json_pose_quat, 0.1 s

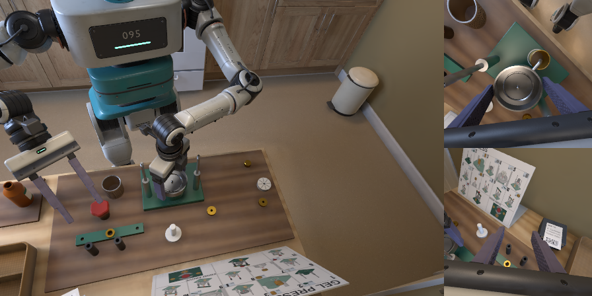R 516 -236 254, 74 24 -63, 31 -95 0, 59. L 452 -6 102, 0 0 -100, -60 80 0, 106. Base. Camera 840 -124 860, -48 35 -81, 44 89 12
{"right": {"position": [0.516, -0.236, 0.254], "rotation": [0.066, -0.890, -0.142, -0.427], "gripper": 0.059}, "left": {"position": [0.452, -0.006, 0.102], "rotation": [0.001, 0.317, -0.949, 0.000], "gripper": 0.106}, "base": [0.000, 0.000, 0.000]}

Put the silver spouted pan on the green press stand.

{"left": {"position": [0.452, -0.005, 0.105], "rotation": [0.001, 0.318, -0.948, 0.000], "gripper": 0.107}}
